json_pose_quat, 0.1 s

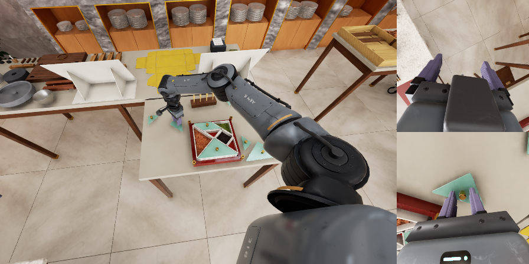R 565 -468 28, -1 0 -100, 94 -35 -1, 32. L 774 227 284, 50 0 -87, 0 -100 0, 94. Base. Head -61 58. Camera 193 -60 773, 25 -46 -85, -88 -48 0
{"right": {"position": [0.565, -0.468, 0.028], "rotation": [0.004, -0.821, -0.571, 0.001], "gripper": 0.032}, "left": {"position": [0.774, 0.227, 0.284], "rotation": [0.001, 0.966, 0.000, 0.259], "gripper": 0.094}, "base": [0.000, 0.000, 0.000], "head": [-1.067, 1.019]}

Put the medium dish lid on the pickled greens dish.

{"right": {"position": [0.566, -0.468, 0.022], "rotation": [0.003, -0.821, -0.571, 0.000], "gripper": 0.002}}
